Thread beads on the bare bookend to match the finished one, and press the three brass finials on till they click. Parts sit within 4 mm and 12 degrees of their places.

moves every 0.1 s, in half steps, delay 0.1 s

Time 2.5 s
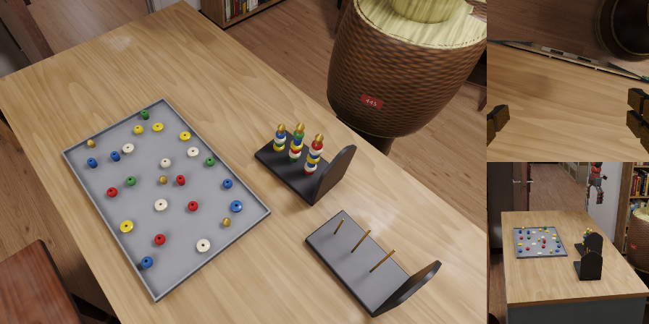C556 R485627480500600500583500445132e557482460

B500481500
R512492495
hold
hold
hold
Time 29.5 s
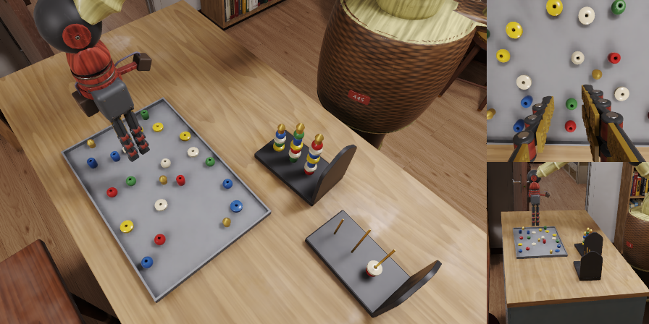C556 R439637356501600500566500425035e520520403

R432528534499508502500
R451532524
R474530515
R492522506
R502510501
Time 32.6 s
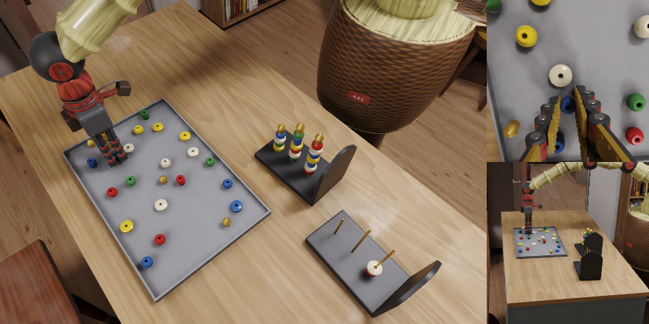C556 R423659364500600500560500420017e508542405

R504468501
R507440498500498500500
R515422494500494500500
R537412484500486500500
R563420472500478500500
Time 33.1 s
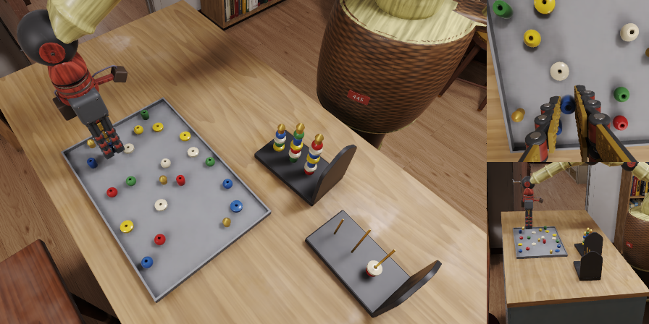C556 R425648364500600500562500422017e511535406

R585436461500474500500
R595450455501470498500
R602464453501466498500
R602468450501464498500
R604472451500464497500
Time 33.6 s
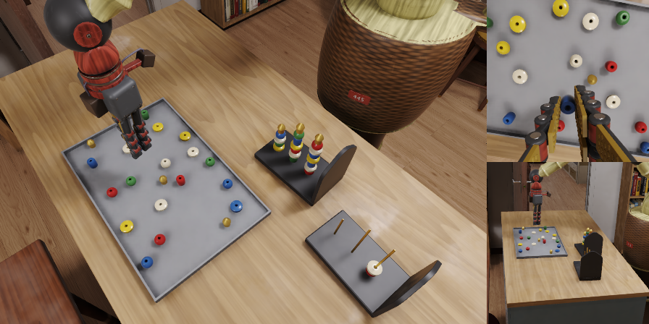C556 R447635353499600500580501440017e524516402

R605472452500464497500
R605472452498462499500
R605472449500462500500
R604472451501460498500
R604472451500460497500
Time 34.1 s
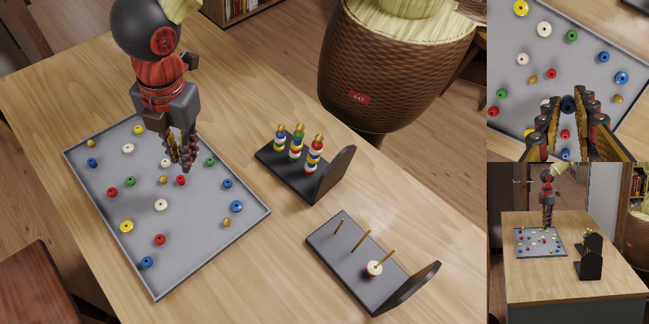C556 R473629340499600500595501469017e540503398

R602474453500460497500
R601472451498462499500
R601472451498462499500
R602472453500460497500
R602474453501460498500
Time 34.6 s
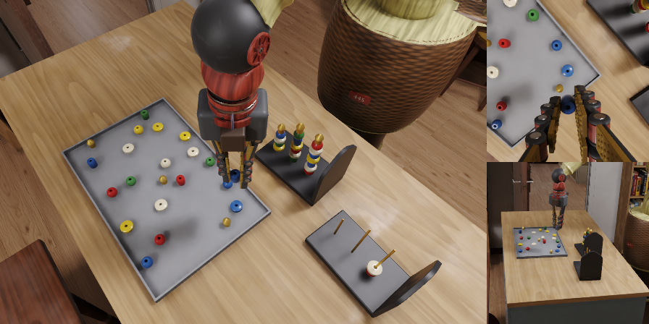C556 R499623327499600500600501504017e554495395

R602474453501462498500
R602474453498464499500
R602472453498464499500
R602472453500464497500
R601472451500466497500
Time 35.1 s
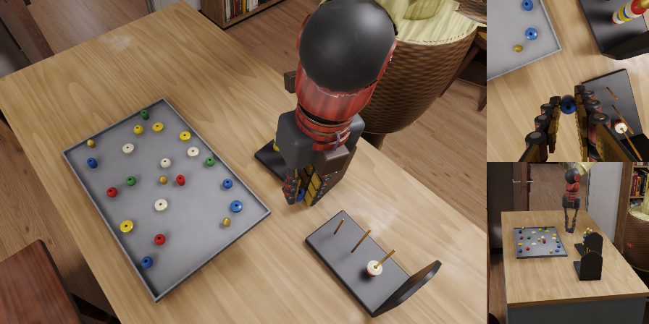C556 R525617314499600500593501536017e568490392

R599474453500468497500
R598474454498472499500
R595476455498478499500
R590480458498484499500
R575494466
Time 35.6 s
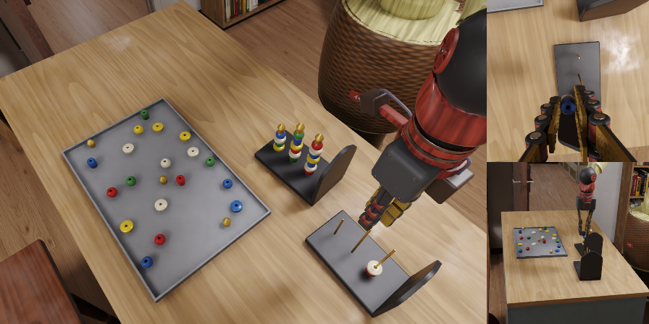C556 R550611302499600500581501558017e580488388

R557508475
R533518486
R514516496
R503510503
hold
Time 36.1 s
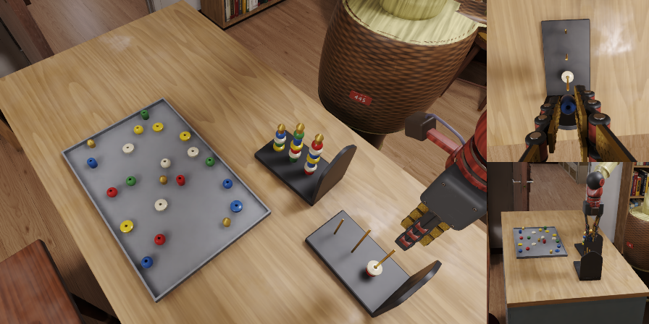C556 R561614296500600500580500560017e585490384

hold
hold
hold
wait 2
R496496505
hold
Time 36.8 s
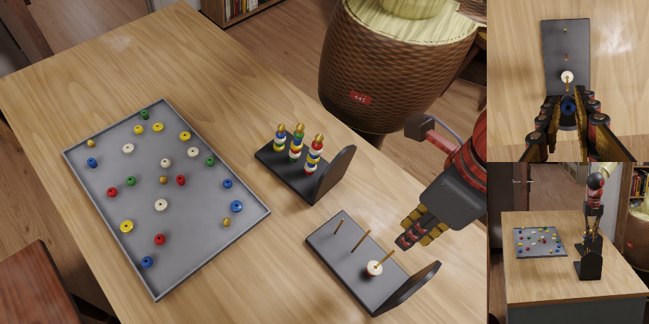C556 R561614296500600500580500560017e585490384

R496498505
hold
hold
hold
R502506501
R502520501
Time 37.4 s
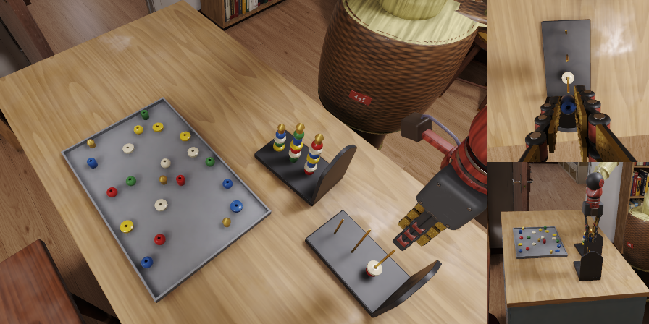C556 R560615297500600500580500560017e585490384

R502538501
R502546501
R500540503
R499528504
R499526504
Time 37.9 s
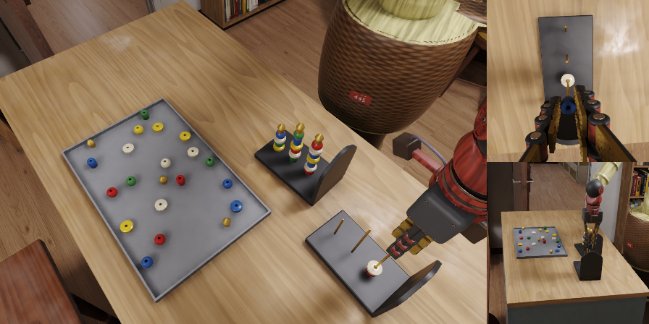C556 R561624296500600500580500560017e584495380

R501536506
R500552503
R500566503
R500574503
R500568503500500500518
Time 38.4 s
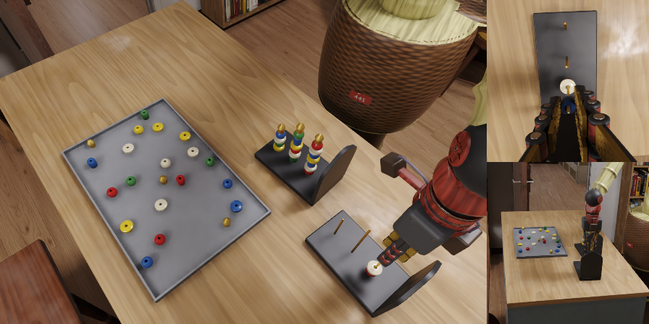C556 R561636296500600500580500560017e583500375

R499550504
R499530504
R499512504
hold
hold
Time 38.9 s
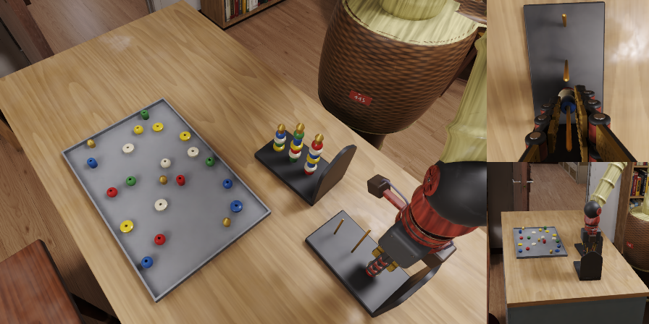C556 R561648296500600500580500560019e581507371

hold
hold
hold
hold
R500484503
R500466503
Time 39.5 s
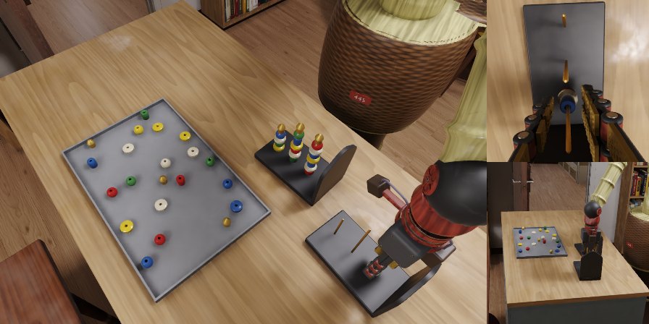C556 R561648296500600500580500560035e581507371

R499438502
R500416503
R500396503
R497388503
R488396508500498500500
